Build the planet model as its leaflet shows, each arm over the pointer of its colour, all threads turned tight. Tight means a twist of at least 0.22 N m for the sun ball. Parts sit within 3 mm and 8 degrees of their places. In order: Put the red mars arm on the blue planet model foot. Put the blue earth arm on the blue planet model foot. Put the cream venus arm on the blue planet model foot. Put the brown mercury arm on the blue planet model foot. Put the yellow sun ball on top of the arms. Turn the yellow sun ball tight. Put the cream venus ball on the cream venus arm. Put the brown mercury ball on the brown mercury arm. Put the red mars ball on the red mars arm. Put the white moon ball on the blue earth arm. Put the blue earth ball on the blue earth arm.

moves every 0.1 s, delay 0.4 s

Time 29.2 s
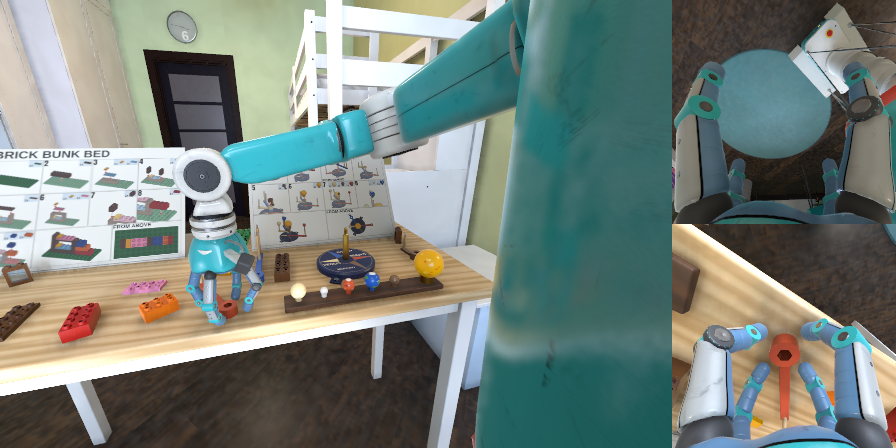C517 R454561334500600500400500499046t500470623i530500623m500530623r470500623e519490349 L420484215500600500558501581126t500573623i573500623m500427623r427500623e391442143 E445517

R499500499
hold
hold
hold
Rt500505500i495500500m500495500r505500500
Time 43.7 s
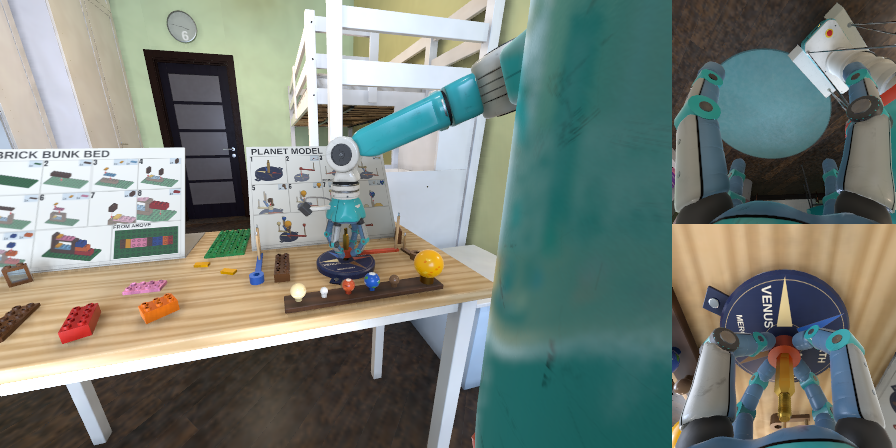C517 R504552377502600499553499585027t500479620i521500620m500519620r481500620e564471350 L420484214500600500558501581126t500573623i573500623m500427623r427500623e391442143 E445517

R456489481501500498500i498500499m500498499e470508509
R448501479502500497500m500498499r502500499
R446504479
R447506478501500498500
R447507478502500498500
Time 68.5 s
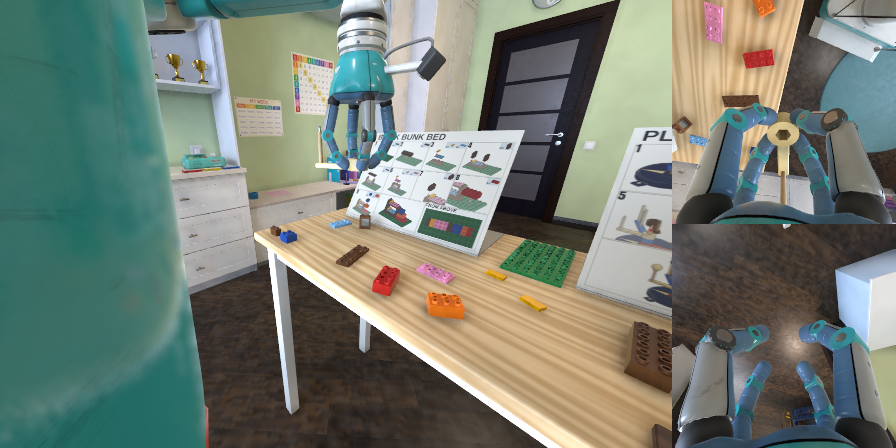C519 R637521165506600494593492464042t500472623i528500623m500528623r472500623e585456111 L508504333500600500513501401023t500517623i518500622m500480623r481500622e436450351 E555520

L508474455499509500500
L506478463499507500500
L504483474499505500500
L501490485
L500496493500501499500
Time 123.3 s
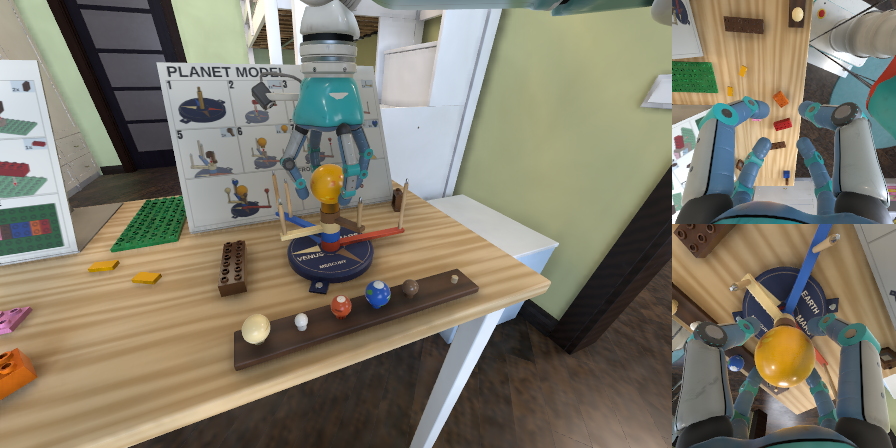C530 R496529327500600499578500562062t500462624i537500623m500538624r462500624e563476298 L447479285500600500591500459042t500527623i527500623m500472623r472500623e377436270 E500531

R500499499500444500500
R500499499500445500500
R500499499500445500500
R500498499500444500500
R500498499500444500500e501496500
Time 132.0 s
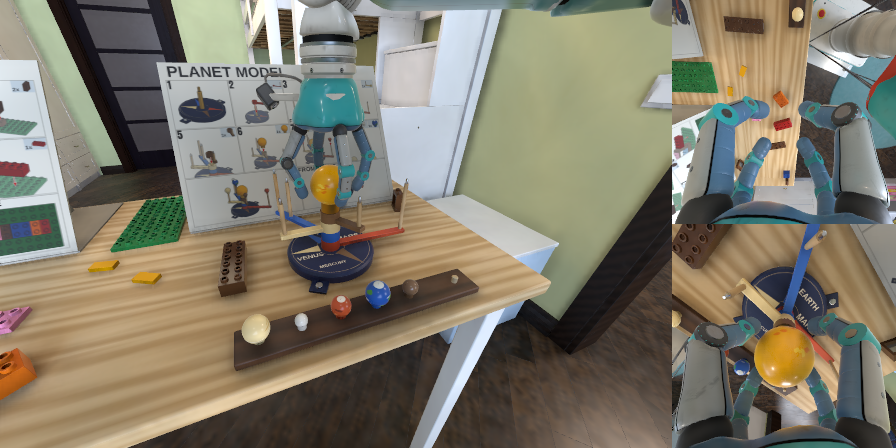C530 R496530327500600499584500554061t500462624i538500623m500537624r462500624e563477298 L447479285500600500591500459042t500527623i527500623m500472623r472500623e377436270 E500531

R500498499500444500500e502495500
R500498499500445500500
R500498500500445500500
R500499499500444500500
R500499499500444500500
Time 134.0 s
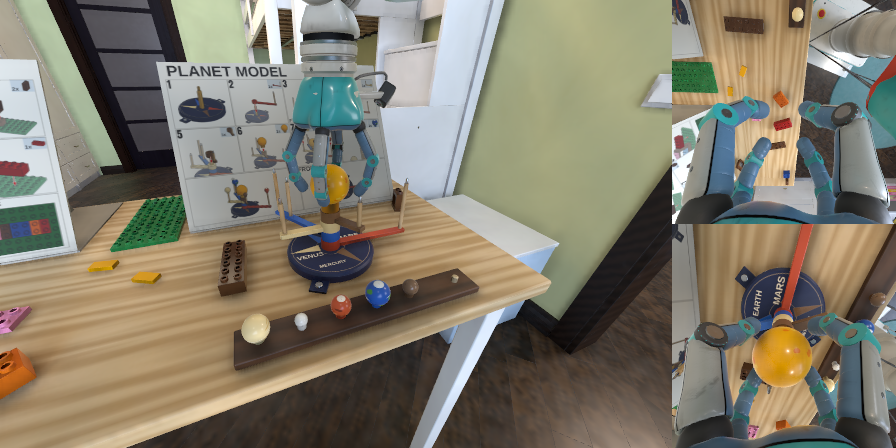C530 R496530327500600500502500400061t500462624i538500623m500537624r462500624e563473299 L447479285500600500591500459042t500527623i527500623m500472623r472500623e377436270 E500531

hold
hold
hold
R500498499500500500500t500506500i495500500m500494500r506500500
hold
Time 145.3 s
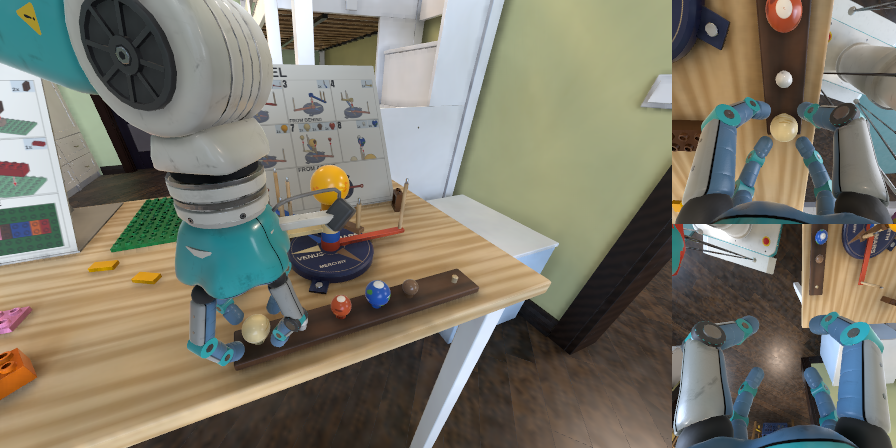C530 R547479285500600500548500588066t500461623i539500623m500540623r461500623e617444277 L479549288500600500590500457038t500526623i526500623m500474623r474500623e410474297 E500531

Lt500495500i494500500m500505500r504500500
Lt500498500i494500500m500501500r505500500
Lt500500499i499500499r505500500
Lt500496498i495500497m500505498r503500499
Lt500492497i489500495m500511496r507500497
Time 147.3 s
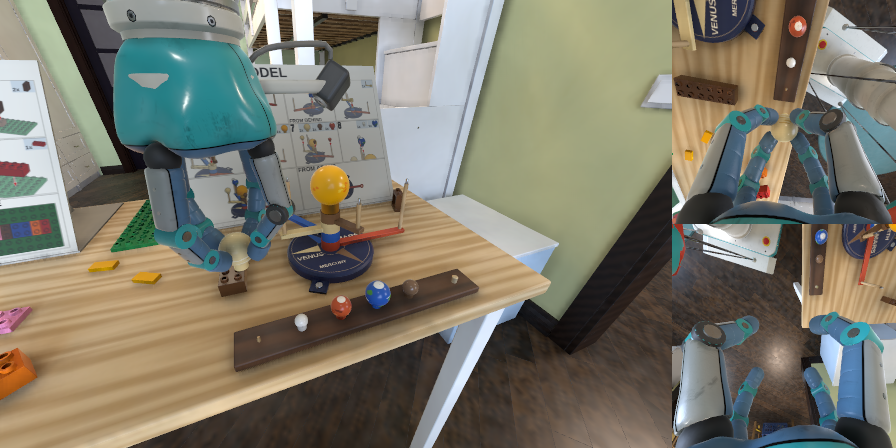C530 R547479285500600500548500588066t500461623i539500623m500540623r461500623e617444277 L479522291500600500599500486021t500517624i517500624m500482624r482500623e407457295 E500531

L502490539501461500500
L502494535501462500500
L501502528500462500500
L501508518500468500500
L500510508501477500500
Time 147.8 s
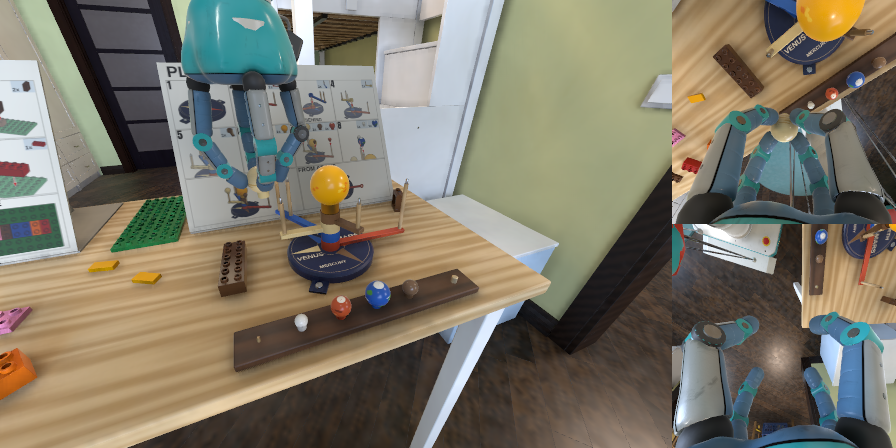C530 R547479285500600500548500588066t500461623i539500623m500540623r461500623e617444277 L480516312500600500582500558021t500517624i517500624m500482624r482500623e410455295 E500531

L500508501501487500500
L500504499
hold
hold
L500498499
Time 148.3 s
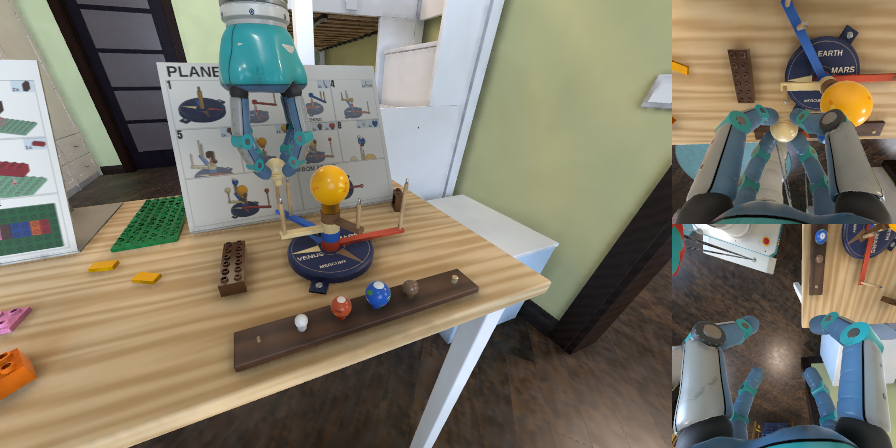C530 R547479285500600500548500588066t500461623i539500623m500540623r461500623e617444277 L480520321501600500543500590021t500517624i517500624m500482624r482500623e413457296 E500531

L500499501
L499502504
L499505504
L499506502e503502501
L500506500e502502501
L500505499e501502500
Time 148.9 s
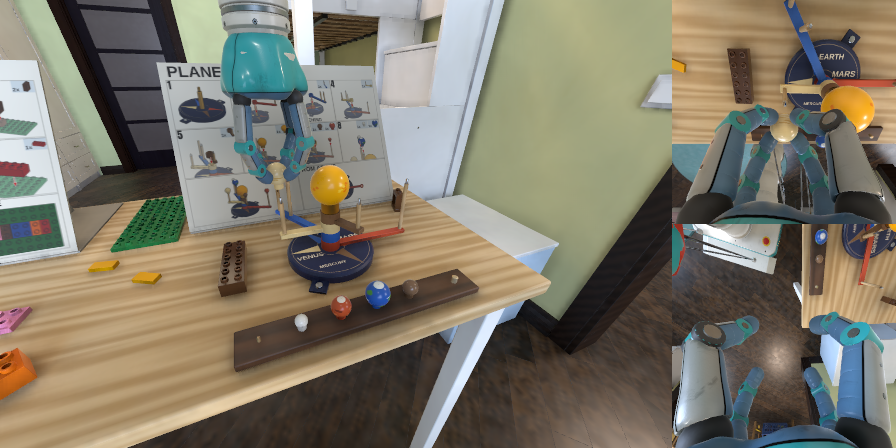C530 R547479285500600500548500588066t500461623i539500623m500540623r461500623e617444277 L480521322501600500543500590021t500517624i517500624m500482624r482500623e413457297 E500531

L500505499
L500503499
L500502499
hold
hold
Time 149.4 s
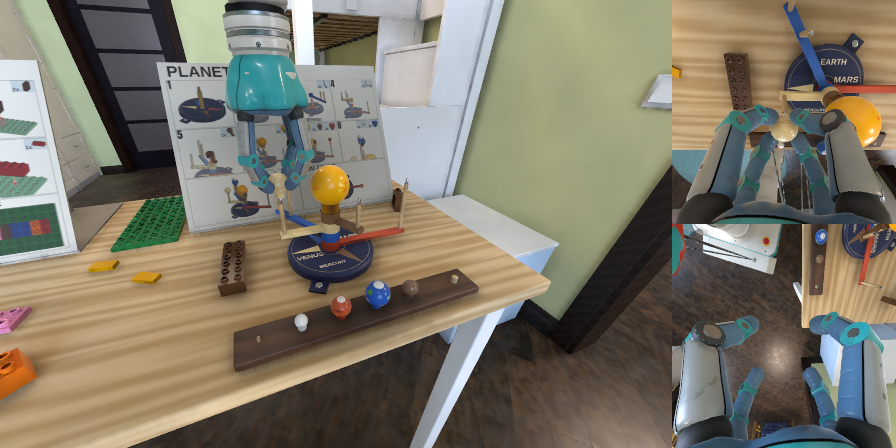C530 R547479285500600500548500588066t500461623i539500623m500540623r461500623e617444277 L480525322500600500543500590021t500517624i517500624m500482624r482500623e413458297 E500531

hold
R497505501t500509500i492500500m500491500r509500500 L500500499t500497499i496500498m500505498r503500499
R493513504t500512500i488500500m500488500r512500500 L500502499t500499500i499500500m500501500r501500500
R487525509500499500500t500513500i488500500m500488500r512500500 Lt500502500i501500500m500498500r498500500
R482535513t500506500i488500500m500489500r511500500 Lt500503500i503500500m500497500r497500500
R479541514500499500500t500506500i495500500m500494500r506500500 Lt500504500i504500500m500496500r496500500
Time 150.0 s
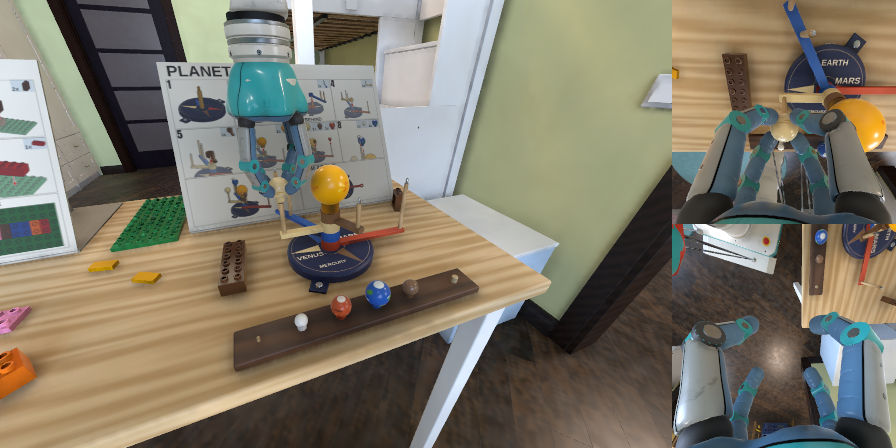C530 R547479285500600501548500588065t500461623i539500623m500540623r461500623e616445277 L480526322501600500543500590021t500517624i517500624m500482624r482500623e413459297 E500531

R478542514500499500500i495500500m500495500r505500500 L500498500t500507500i508500500m500493500r493500500
R478543515500499500500t500507498i493500498m500493497r507500497 L500492499t500505499i506500499m500495499r496500500
R478543515500499500500t500501500i498500500m500498500r502500500 L500485499
R478543515501499500500 L500474499
R478542514501499500500r498500501 L499466498
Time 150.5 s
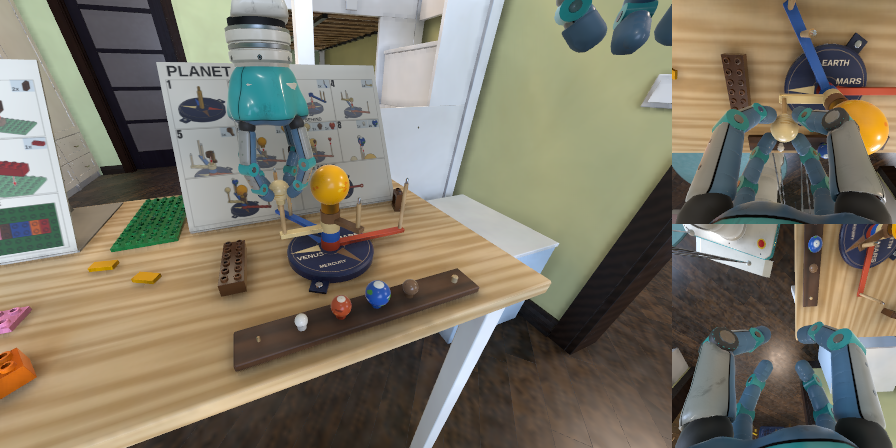C530 R538497292500600500547500588035t500476624i525500623m500525623r476500624e609455286 L480527322501600500543500590029t500521624i520500624m500479624r478500623e413459297 E500531

R479541514 L492460490
R481538513500499501500 L483458480
R485528509 L475462472
R491518506501499500500 L472466466
R496508502 L470469464
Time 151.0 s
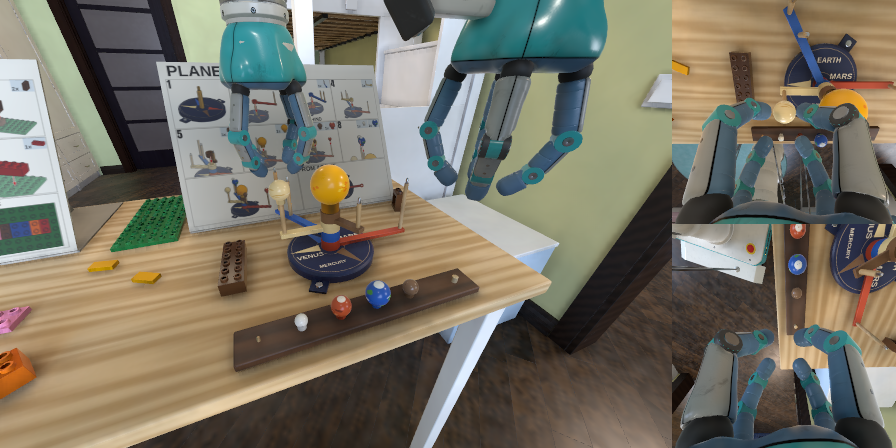C530 R526521300500600499545500589031t500478623i522500623m500522623r478500623e597470293 L479515322501600500543500590037t500525623i525500623m500475623r475500623e411452295 E500531

L470469465
L470470465
R500498500 L470470465
L470470466
L473471468e475484470
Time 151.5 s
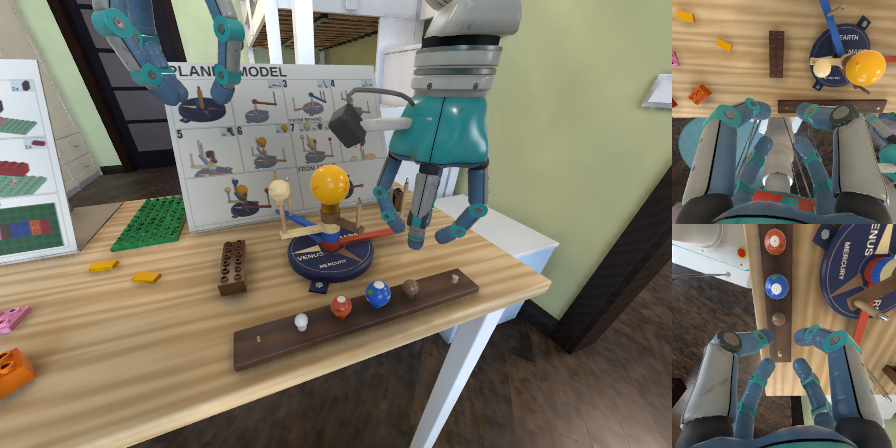C530 R521533304500600500544500590031t500478623i522500623m500522623r478500623e592476295 L465496305501600501543499590038t500525623i525500623m500474623r475500623e393441285 E500531

L479478475
L487486483
L494493492
hold
hold
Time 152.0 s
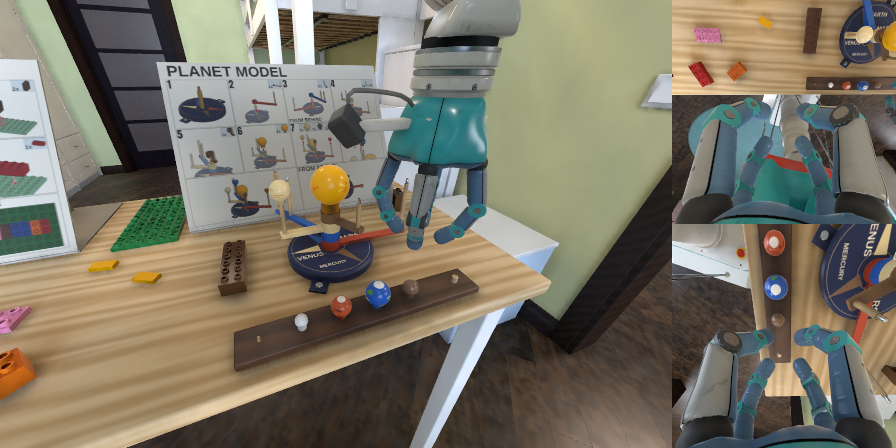C530 R521533304500600500544500590031t500478623i522500623m500522623r478500623e592476295 L450481288501600501543499590038t500525623i525500623m500474623r475500623e378433270 E500531

hold
R500505498
R500512496
R501521494
R501526494
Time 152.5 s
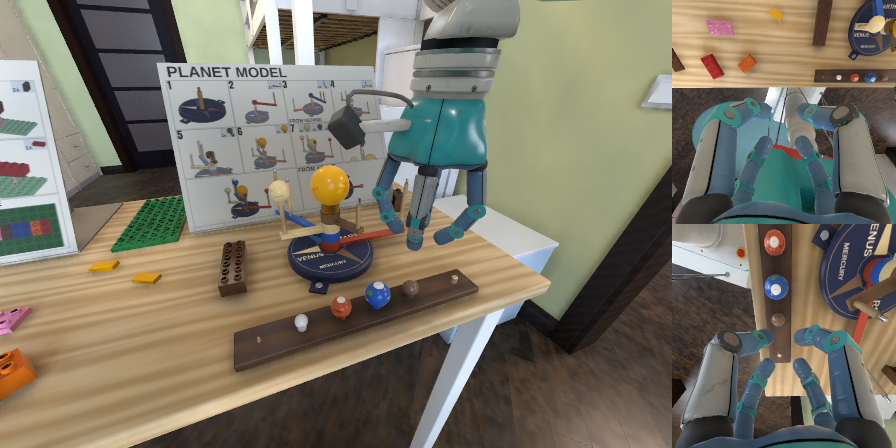C530 R521533304500600500544500590031t500478623i522500623m500522623r478500623e592476295 L447479285500600500543500590038t500525623i525500623m500474623r475500623e377433268 E500531

R500523495
R500516497
R500512499
R500512499
R500511499
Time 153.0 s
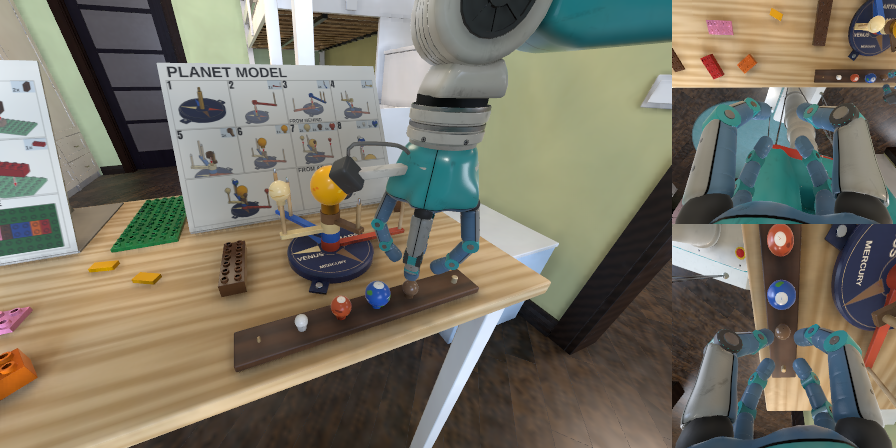C530 R521544302500600500544500590031t500478623i522500623m500522623r478500623e592483294 L447479285500600500543500590038t500525623i525500623m500474623r475500623e377433268 E500531

R500509499
R500505499
hold
hold
Rt500505500i496500500m500495500r504500500
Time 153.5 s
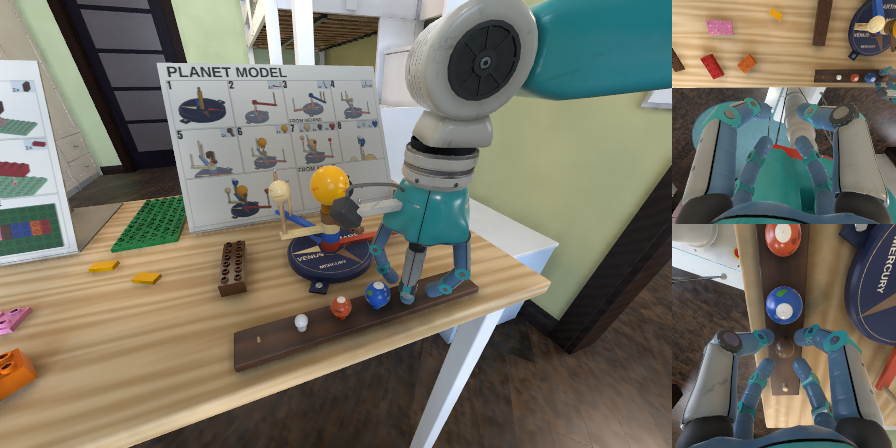C530 R521551302500600500544500590031t500478623i522500623m500522623r478500623e592487293 L447479285500600500543500590038t500525623i525500623m500474623r475500623e377433268 E500531

Rt500506500i495500500m500494500r505500500
Rt500506500i495500500m500494500r505500500
Rt500506500i495500500m500494500r505500500
Rt500506500i495500500m500494500r505500500
Rt500506500i495500500m500494500r505500500
Rt500501499i494500500m500498499r506500500
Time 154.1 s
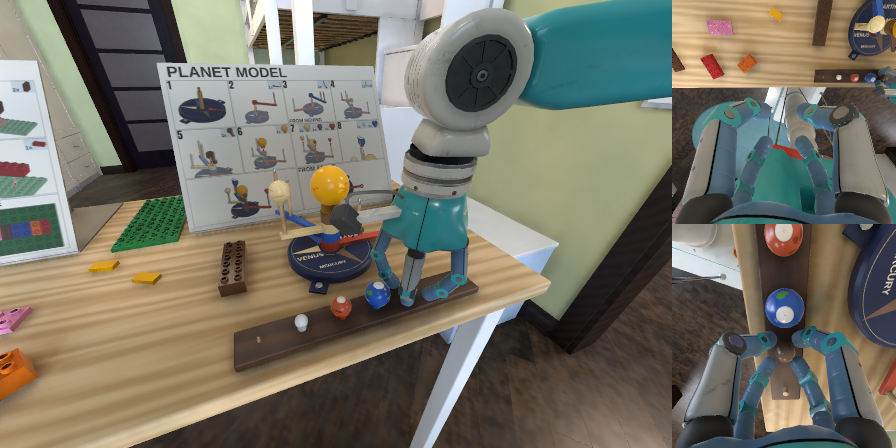C530 R521552302500600500544500590021t500483624i518500623m500517624r482500623e592487293 L447479285500600500543500590038t500525623i525500623m500474623r475500623e377433268 E500531

Rt500503498i498500499m500495498r502500499
Rt500507496i493500496m500490495r507500496
Rt500510496i489500494m500486493r511500494
Ri489500494
R500495500r510500495
R500489500
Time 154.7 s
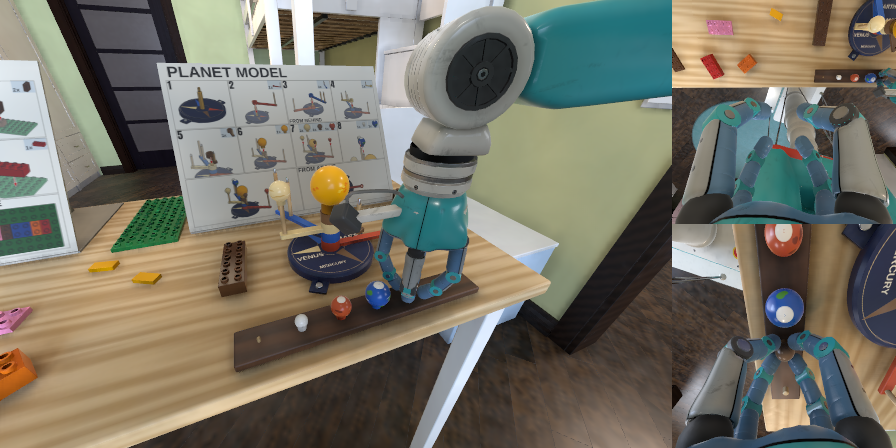C530 R521551302500600500544500590015t500487624i515500624m500515625r486500624e592487293 L447479285500600500543500590038t500525623i525500623m500474623r475500623e377433268 E500531

R500483499e502489502
R500478499e501485503
R500467499e502480503
R500457499500499500500
R499453501500494500500
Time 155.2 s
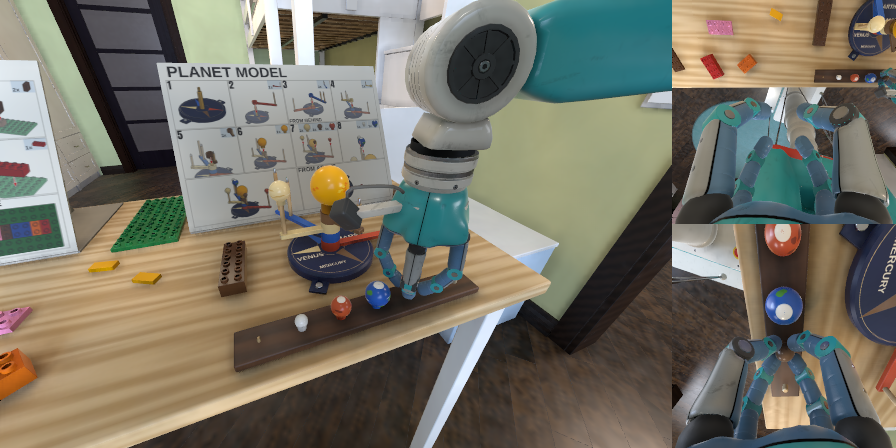C530 R521549302500600500544500590013t500488624i514500623m500514624r487500623e592485293 L447479285500600500543500590038t500525623i525500623m500474623r475500623e377433268 E500531

R497455503500489500500
R488463512500485500500
R480472522500483499500
R475478527500483499500
R475481529500483500500
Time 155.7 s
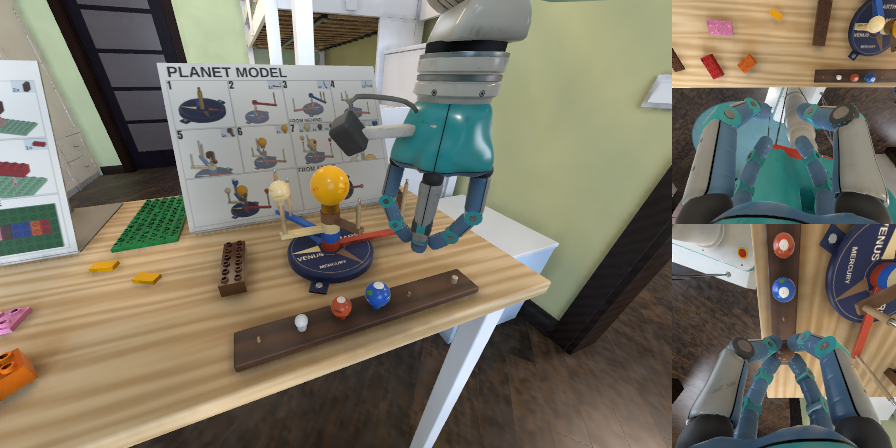C530 R521529303500600500539500592013t500488624i514500623m500514624r487500623e592472295 L447479285500600500543500590038t500525623i525500623m500474623r475500623e377433268 E500531

R479490524500483500500
R484499518500484500500
R491506510501488500500
R496509503501493500500
R499507500
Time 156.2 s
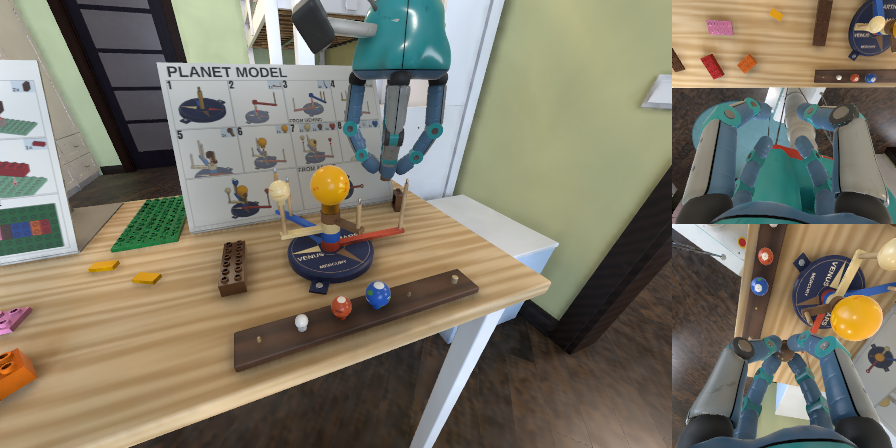C530 R510516315500600500508500600013t500488624i514500623m500514624r487500623e578466298 L447479285500600500543500590038t500525623i525500623m500474623r475500623e377433268 E500531

R500502499500499500500
hold
hold
R500503497501500500500
R500508496
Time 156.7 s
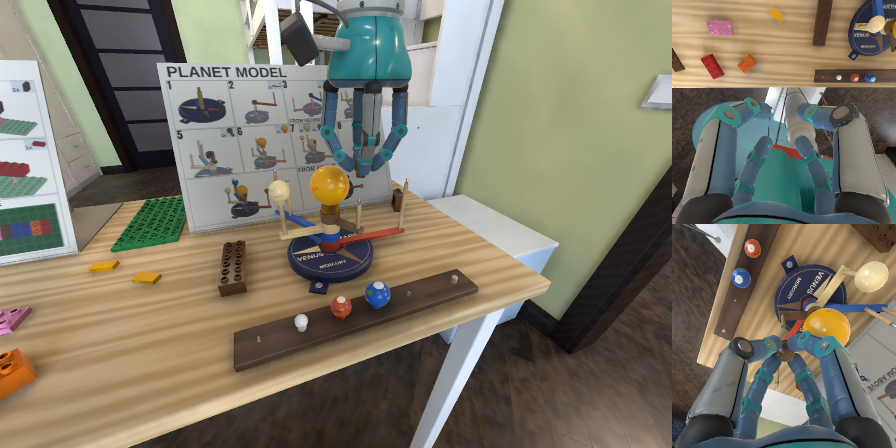C530 R506519319500600500493500600013t500488624i514500623m500514624r487500623e575468299 L447479285500600500543500590038t500525623i525500623m500474623r475500623e377433268 E500531

R500510497
R500509498
R500508499
R500507499
R500505500
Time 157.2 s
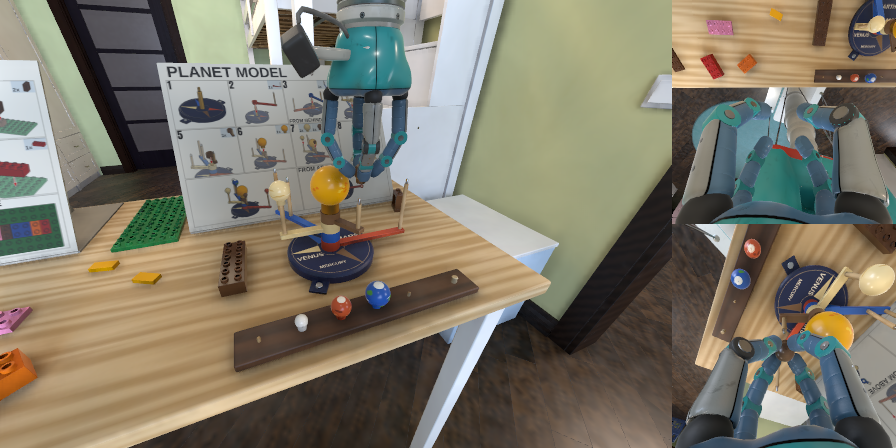C530 R506522319500600501492500600013t500488624i514500623m500514624r487500623e575470299 L447479285500600500543500590038t500525623i525500623m500474623r475500623e377433268 E500531

R500504499
R500502499
hold
hold
hold
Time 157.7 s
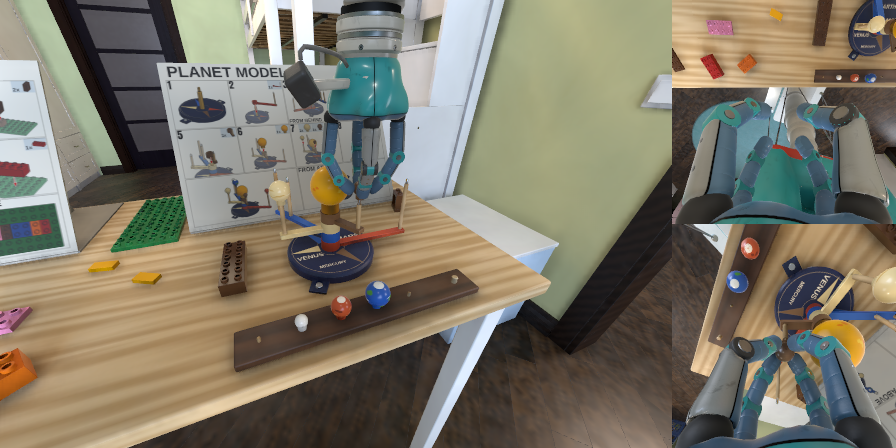C530 R506526318500600500492500600013t500488624i514500623m500514624r487500623e575472299 L447479285500600500543500590038t500525623i525500623m500474623r475500623e377433268 E500531

R500501499t500507496i492500496m500490495r508500496
R500502499t500502499i497500499m500497499r503500499
Rt500499500i501500500m500501500r499500500
Rt500498500i502500500m500502500r498500500
Rt500497500i503500500m500503500r497500500
R501498500t500496500i504500500m500504500r496500500
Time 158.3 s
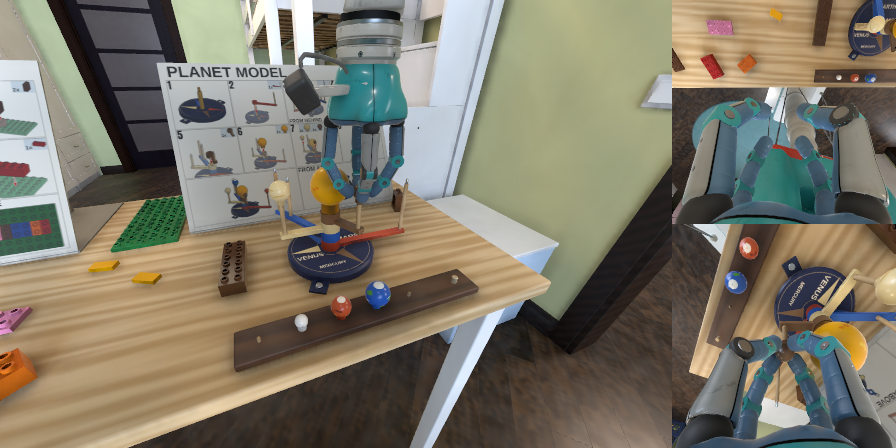C530 R506528318500600500492500600013t500488624i514500623m500514624r487500623e575473298 L447479285500600500543500590038t500525623i525500623m500474623r475500623e377433268 E500531

R500492500t500490499i509500499m500509499r490500499
R500484499i507500500m500507499r492500500
R500473498i505500500
R499466497500498500500t500498500e501479500
R497475488500488500500
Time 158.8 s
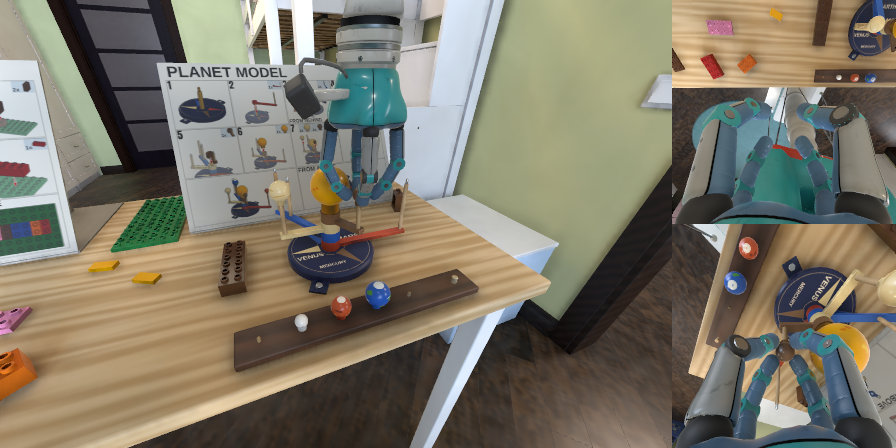C530 R506528318501600500492500600022t500483624i518500623m500518624r483500623e575473298 L447479285500600500543500590038t500525623i525500623m500474623r475500623e377433268 E500531

R495490477500478500500
R494505471500471500500
R493514468500467500500
R492519466500466500500
R492520467500466500500
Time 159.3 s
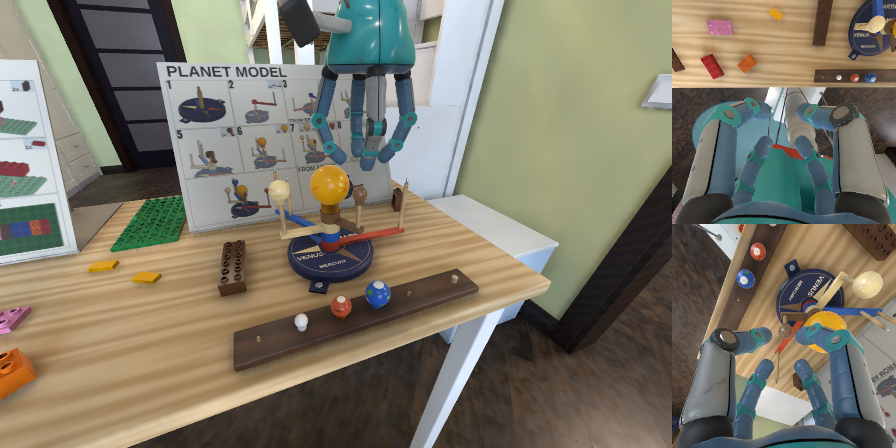C530 R505516315500600500480500598035t500475623i524500623m500524623r476500623e576466299 L447479285500600500543500590038t500525623i525500623m500474623r475500623e377433268 E500531

R494522472500466499500
R496523479499468499500
R497520488499476500500
R499514495500485500500
R500507498500492500500
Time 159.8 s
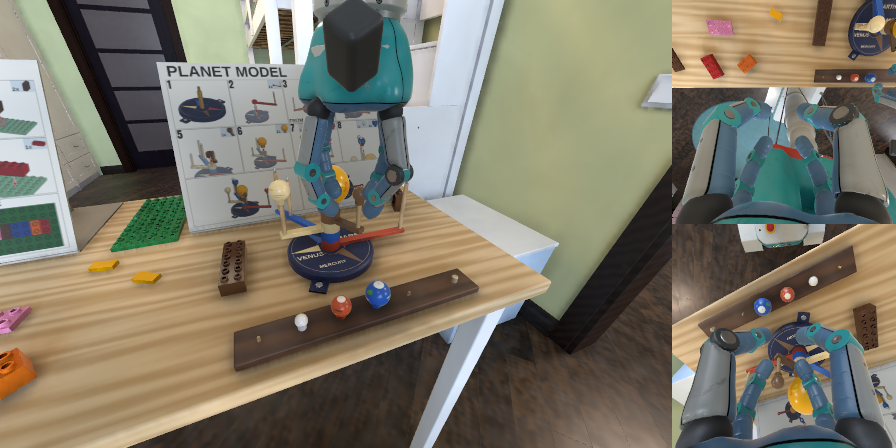C530 R501525298500600501427499568036t500475623i524500623m500524623r476500623e573472299 L447479285500600500543500590038t500525623i525500623m500474623r475500623e377433268 E500531

hold
hold
hold
R500505500
R500512500
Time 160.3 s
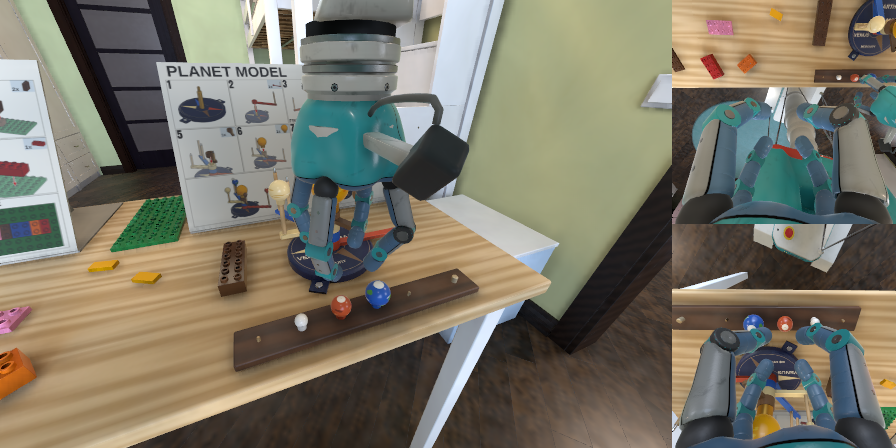C530 R500533294500600500409500541036t500475623i524500623m500524623r476500623e573476299 L447479285500600500543500590038t500525623i525500623m500474623r475500623e377433268 E500531

R499520500
R499524501
R499521501
R500515500
R500512499
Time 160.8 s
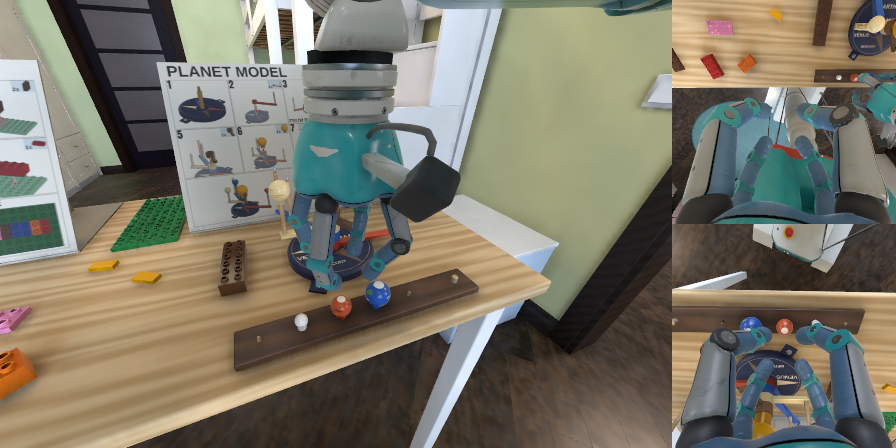C530 R500538294500600500409500541036t500475623i524500623m500524623r476500623e572479298 L447479285500600500543500590038t500525623i525500623m500474623r475500623e377433268 E500531

R500512499e499504499
R500511499
R500508500
R500505499
hold
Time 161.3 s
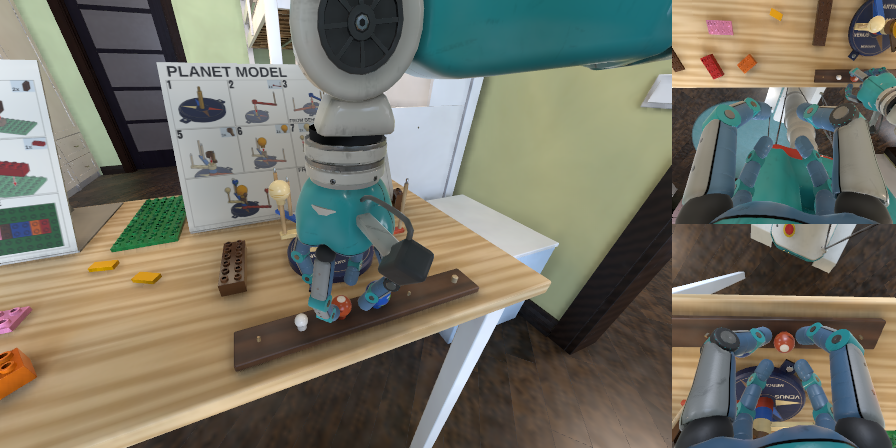C530 R500548294500600500409500541036t500475623i524500623m500524623r476500623e572484297 L447479285500600500543500590038t500525623i525500623m500474623r475500623e377433268 E500531

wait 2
Rt500505500i495500500m500494500r506500500
hold
Rt500506500i495500500m500494500r506500500
Rt500505500i494500500m500494500r506500500
Rt500505500i495500500m500494500r506500500
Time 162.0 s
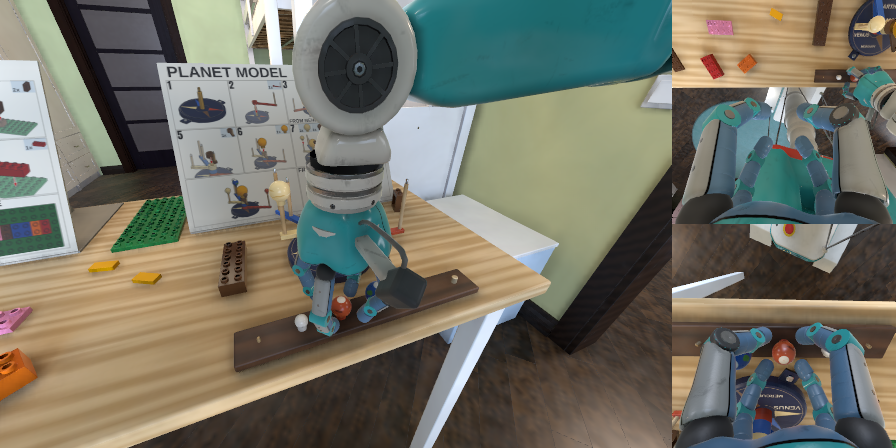C530 R500551294500600500409500541035t500476623i524500623m500524623r476500623e571486297 L447479285500600500543500590038t500525623i525500623m500474623r475500623e377433268 E500531

Rt500505500i494500500m500494500r506500500
Ri494500500m500499499r501500499
Rt500503498i495500498m500494497r507500497
Rt500506496i490500494m500488494r512500494
Rt500505497i492500495m500490495r510500495
